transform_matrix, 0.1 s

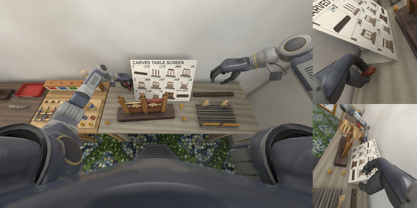R 442 -309 308, 3 9 -100, 37 93 10, 30, tips 15 24 124, 24 69 125, 6 70 125, -10 40 66, -21 39 60. L 598 219 61, 0 -1 -100, -48 87 0, 13, tips 15 -33 124, 24 -62 125, 6 -61 126, -10 -41 58, -21 -40 53. Base. Head 0 62. Camera 98 -1 714, 47 0 -88, 0 -100 0
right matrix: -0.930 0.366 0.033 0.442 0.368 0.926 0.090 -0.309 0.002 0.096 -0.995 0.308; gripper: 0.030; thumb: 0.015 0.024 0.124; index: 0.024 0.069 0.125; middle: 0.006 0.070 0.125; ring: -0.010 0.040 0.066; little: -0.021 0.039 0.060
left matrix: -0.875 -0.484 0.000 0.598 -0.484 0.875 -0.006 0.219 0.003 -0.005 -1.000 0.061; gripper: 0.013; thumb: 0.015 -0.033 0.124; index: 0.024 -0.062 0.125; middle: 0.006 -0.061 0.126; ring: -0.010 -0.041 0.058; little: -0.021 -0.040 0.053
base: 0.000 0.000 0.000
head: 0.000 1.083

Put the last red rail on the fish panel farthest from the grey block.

right matrix: -0.930 0.366 0.033 0.442 0.368 0.926 0.090 -0.309 0.002 0.096 -0.995 0.307; index: 0.024 0.070 0.125
left matrix: -0.875 -0.483 -0.002 0.597 -0.483 0.875 -0.006 0.226 0.005 -0.005 -1.000 0.092; gripper: 0.000; thumb: 0.016 -0.047 0.120; index: 0.023 -0.056 0.123; middle: 0.005 -0.053 0.123; ring: -0.010 -0.041 0.057; little: -0.021 -0.041 0.051
